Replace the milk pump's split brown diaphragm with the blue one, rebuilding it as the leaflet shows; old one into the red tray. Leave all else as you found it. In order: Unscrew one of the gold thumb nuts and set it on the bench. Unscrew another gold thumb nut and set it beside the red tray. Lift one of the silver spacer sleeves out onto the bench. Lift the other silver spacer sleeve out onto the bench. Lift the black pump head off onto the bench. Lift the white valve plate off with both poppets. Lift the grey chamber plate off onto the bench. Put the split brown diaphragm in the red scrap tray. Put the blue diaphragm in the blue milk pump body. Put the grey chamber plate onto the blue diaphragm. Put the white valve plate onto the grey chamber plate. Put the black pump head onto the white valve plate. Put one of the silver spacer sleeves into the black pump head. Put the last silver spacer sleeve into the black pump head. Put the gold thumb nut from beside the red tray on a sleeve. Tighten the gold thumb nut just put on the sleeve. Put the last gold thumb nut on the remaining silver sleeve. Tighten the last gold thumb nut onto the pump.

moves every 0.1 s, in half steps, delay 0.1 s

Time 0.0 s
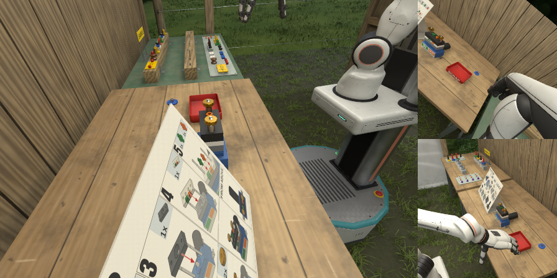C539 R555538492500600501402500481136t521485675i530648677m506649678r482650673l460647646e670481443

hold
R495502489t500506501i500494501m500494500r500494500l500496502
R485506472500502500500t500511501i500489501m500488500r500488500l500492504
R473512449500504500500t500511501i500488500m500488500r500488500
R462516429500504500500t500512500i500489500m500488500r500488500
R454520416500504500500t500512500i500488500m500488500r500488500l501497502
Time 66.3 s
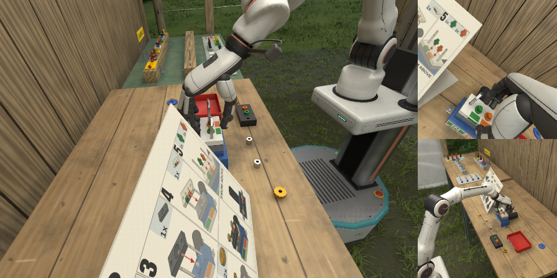C539 R495580365500600500401500489051t522529676i530601678m505601677r482599673l461599655e612493429

R501464502
R501456502
R501440502
R501426502
R501418502
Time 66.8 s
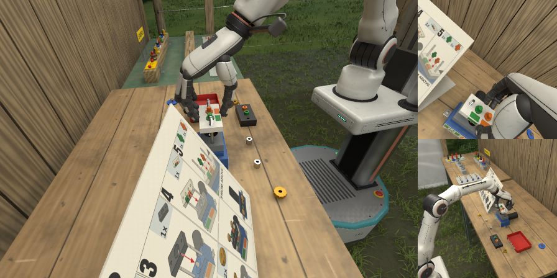C539 R495567365500600500401500489051t521529676i530601678m505601677r482599673l461599655e613492430

R498422505
R484436523
R465460544
R449496562
R440522573
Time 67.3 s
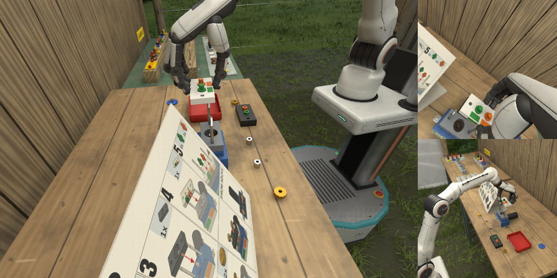C539 R489552371500600500401500489051t521529676i530601678m505601677r482599673l461599655e612492432

R438536576
R437534579
R437534579
R438532576499500503500
R438534576
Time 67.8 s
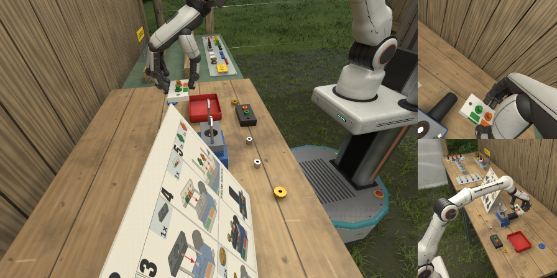C539 R472562392501600500401501489051t521529676i530601678m505601677r482599673l461599655e602497436

R439534575
R441546570
R449558562
R465578544
R479590527t500514498i500490498r500497499
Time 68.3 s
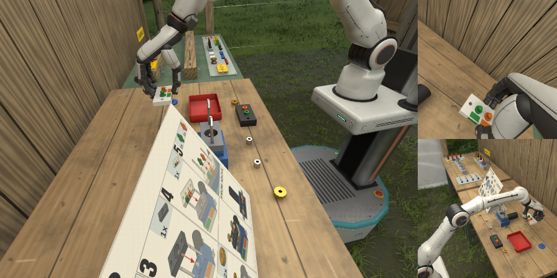C539 R456576411501600500401501488051t521529676i530602678m505601677r482599673l461599655e590506441

R492594512
R500588504
R504570498
R504548498
R504530500
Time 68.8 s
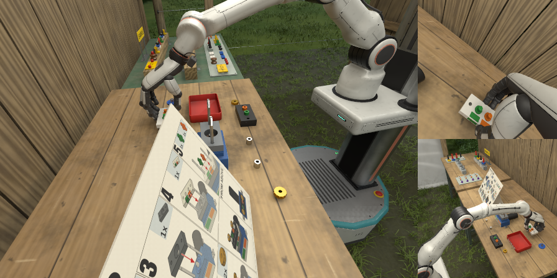C539 R454599413500600500401500488051t521529676i530601678m505601677r482599673l461599655e585511442

R503520501
R502510499
hold
R503498501
hold
hold
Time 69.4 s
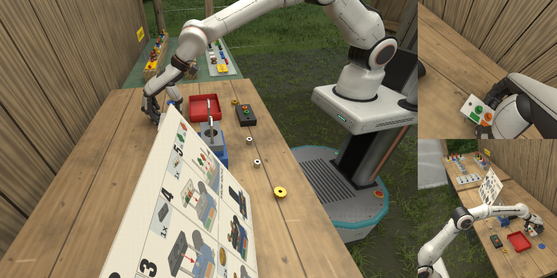C539 R454603413500600500401500489051t521528676i530601678m505601677r482599672l461599655e584512442

hold
R503498501
R504498500
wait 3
Rt500507499i500495499m500499500r500499500
Rt500501500i500500501m500499500r500499500
Rt500499500i500501500m500501500r500501500l500501500
R501496502t500499500i500502500m500502500r500502500l500502500
R501496502t500498500i500503500m500503500r500503500l500503500
R501494502t500498500i500503500m500503500r500503500l500504500
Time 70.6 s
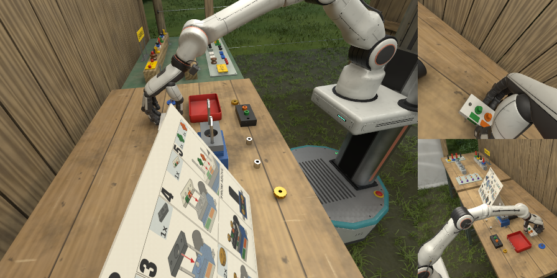C539 R454603413500600500401500489055t521526677i530603679m505602677r482600673l461600655e585512442

Rt500493500i500509500m500508500r500512500l500512500
Rt500494500i500509499m500509500r500512500l500514500
Rt500496500l500511499
hold
R503494501l500502500
